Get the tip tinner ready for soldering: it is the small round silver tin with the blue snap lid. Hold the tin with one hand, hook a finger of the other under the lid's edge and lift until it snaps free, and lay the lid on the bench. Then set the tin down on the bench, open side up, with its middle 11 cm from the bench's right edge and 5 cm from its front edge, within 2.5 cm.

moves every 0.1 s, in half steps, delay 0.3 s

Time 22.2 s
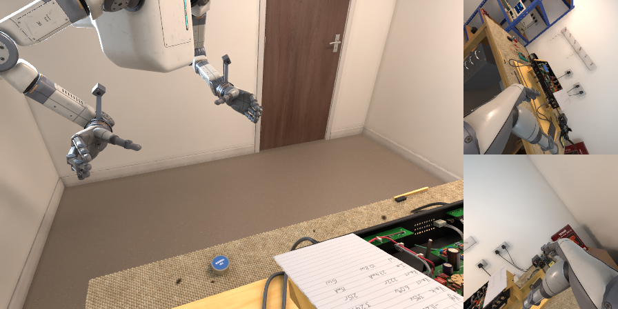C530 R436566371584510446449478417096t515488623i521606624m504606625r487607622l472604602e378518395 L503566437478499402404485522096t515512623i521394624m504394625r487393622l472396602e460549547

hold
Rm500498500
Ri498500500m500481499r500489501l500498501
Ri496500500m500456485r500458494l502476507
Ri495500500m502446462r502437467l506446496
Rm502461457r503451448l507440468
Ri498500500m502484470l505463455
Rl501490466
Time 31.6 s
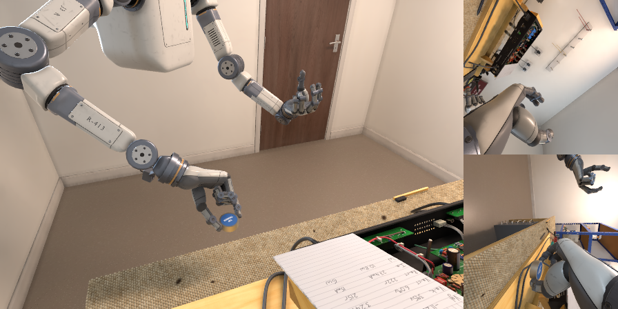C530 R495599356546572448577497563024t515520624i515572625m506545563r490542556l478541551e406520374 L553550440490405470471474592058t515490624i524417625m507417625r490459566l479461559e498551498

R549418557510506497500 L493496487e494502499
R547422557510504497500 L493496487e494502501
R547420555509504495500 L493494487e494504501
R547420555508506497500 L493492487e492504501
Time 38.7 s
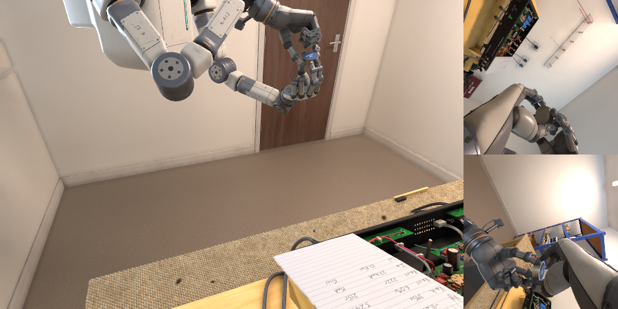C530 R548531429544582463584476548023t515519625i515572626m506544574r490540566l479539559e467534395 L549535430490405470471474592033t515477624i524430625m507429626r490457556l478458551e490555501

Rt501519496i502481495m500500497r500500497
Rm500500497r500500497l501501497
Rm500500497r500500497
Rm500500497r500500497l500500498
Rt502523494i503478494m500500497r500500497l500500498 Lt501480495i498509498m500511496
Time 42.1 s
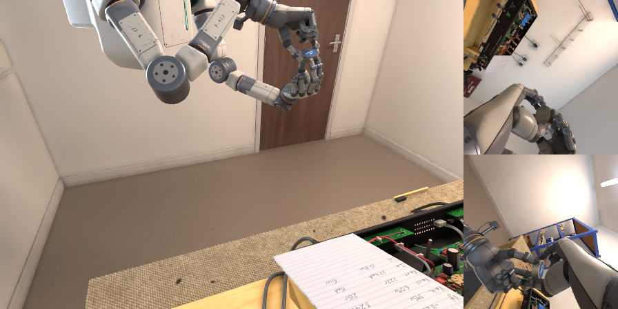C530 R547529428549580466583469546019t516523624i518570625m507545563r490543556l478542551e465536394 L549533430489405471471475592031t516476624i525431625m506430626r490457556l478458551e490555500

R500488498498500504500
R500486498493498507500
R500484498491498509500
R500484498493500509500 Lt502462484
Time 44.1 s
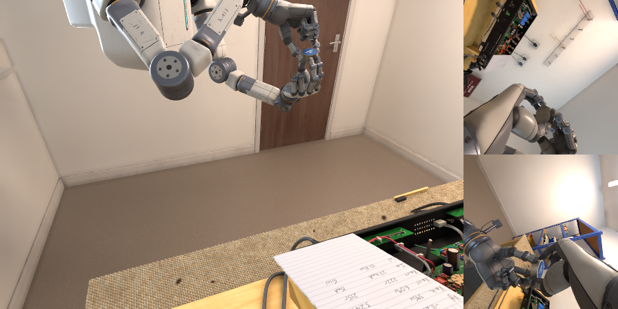C530 R547528428545582464584475548020t519523624i518570625m507545563r490543556l478542551e467533394 L548532430489405472471476593031t516476624i525431625m506430626r490457556l478458551e490555500

Lt501462485
hold
R500484496500502496500
R500484496503502492500
R500484496505504490500
R500484496505504488500t499538484
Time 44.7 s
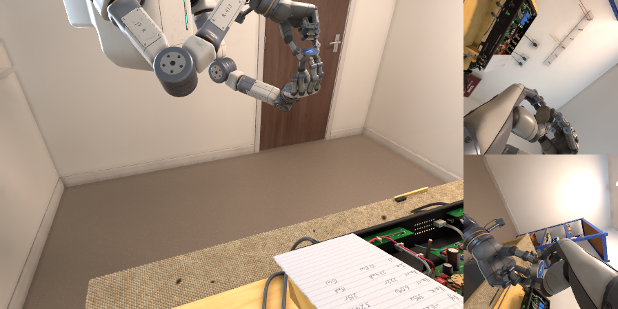C530 R547528428542583463584479549020t519523624i517570625m507545563r490543556l478542551e469531394 L548532429489405472471476593031t516476624i524431625m506430626r490457556l478458551e490555500

R498484496505504488500
hold
hold
R502484496500502496500
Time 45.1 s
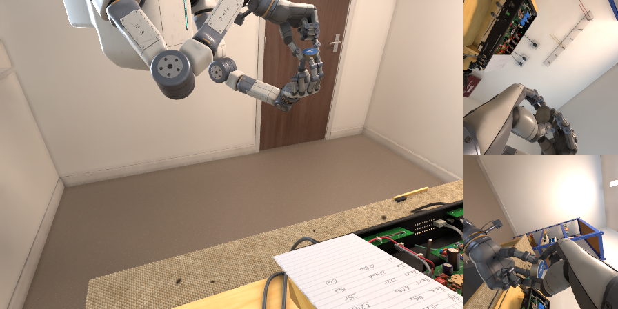C530 R547528428546582465584474548020t519523624i517570625m507545563r490543556l478542551e467533394 L549532430489405472471476593031t516476624i525431625m506430626r490457556l478458551e490555500

hold
hold
R502492498498500500500
R502500502496500504500
R504508504495500506500
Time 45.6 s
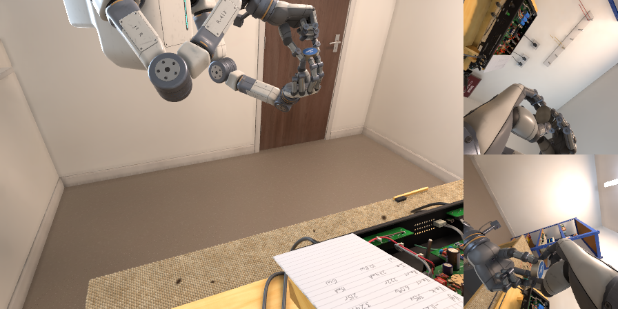C530 R547528428547581466583471547020t518523624i517570625m507545563r490543556l478542551e466534394 L549532430489405472471476593031t516476624i525431625m506430626r490457556l478458551e490555500

R503510506495500506500
R502506504
hold
hold
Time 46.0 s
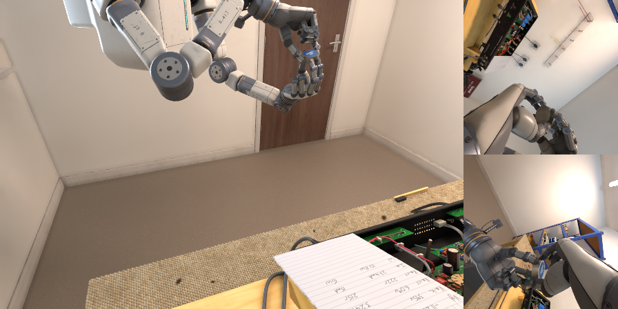C530 R548530429545582464584475548020t516523624i517570625m507545563r490543556l478542551e467534395 L549534430490405471471475592031t515476624i525431625m506430626r490457556l478458551e490555500

R500500500t503530490i503471489
Rt501510498i501489498
Rt500499500i500501500
Rt500497500i500503500
Rt500496500i500505500
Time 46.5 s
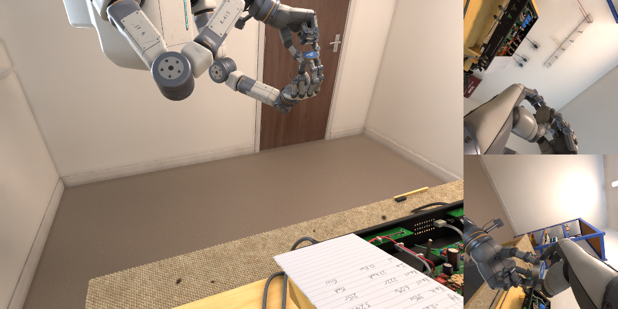C530 R548530429544582463584476548020t515523624i516570625m507545563r490543556l478542551e467534395 L549534430490405471471475592031t515476624i525431625m506430626r490457556l478458551e490555501

Rt500494500i499508500m500499505r500498504l500498504 Lt503465487i496518495m500519492
R500500500i499505500m500499506r500499504l500499503 Lt503473492i496513496m500516494l500500499
Rt500498500i499501500m500500506r500498507l501498506
Rt500501500m500500506l501499504 Lt505473491
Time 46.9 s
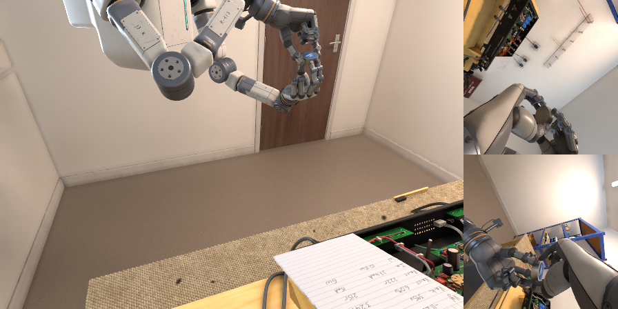C530 R548530429544582463584476548028t515517624i516575625m507545563r490543556l478542551e467534395 L549535430490405471471475592031t512476624i525431625m507429626r490457556l478458551e490555501

Rt500502500m500499505r500499505l500500503 Lt506472491i498512497
Rr500500502l500500502
Rm500500502r500500502
hold
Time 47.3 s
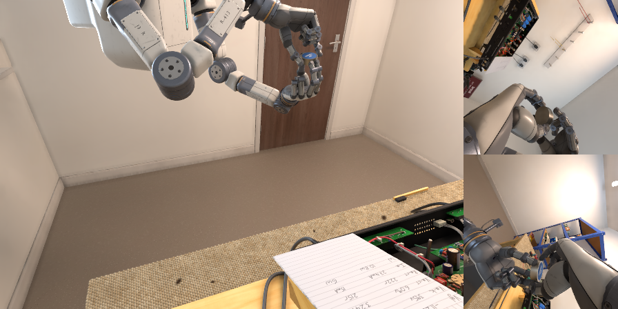C530 R548530429544582463584476548031t515515624i515577625m507544572r490540563l479539557e467534395 L549535430490405471471475592032t512477624i523431625m507430626r490457556l478458550e490555501

Rl501500501
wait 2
R500502502t500505500i500495500
R500502504
Rt500505500i500495500
Rt500499500i500495500
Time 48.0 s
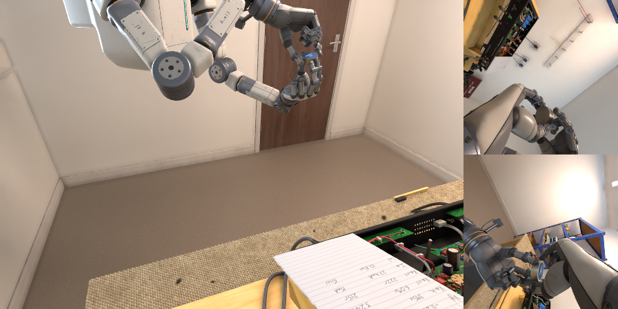C530 R548530429544582463584476548030t515516624i515577625m506544574r490540566l479539559e467534395 L549534430490405471471475592032t513477624i523431625m507430626r490457556l478458550e490555501

Ri500495500
Rt500505499i500496499
Rt501508499i501496499m500500499r500500499l500500499
Rt500502500i500499500l500500499
Rt500498500i500502500m500500501r500500501l500500501
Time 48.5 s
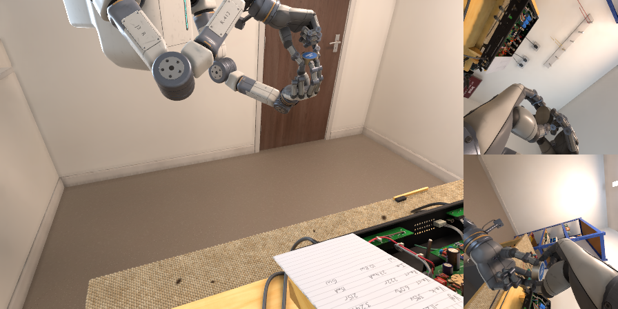C530 R548531429544582463584476548025t515517625i515570626m507544574r490540566l479539559e467534395 L549534430490405471471475592032t514477624i523431625m507430626r490457556l478458550e490555501

Rt500496500i500503500m500500501r500500501l500500501 Lt505472491
Ri500503500
Rt500499500i500504500
Rt500502500
hold
R498498500
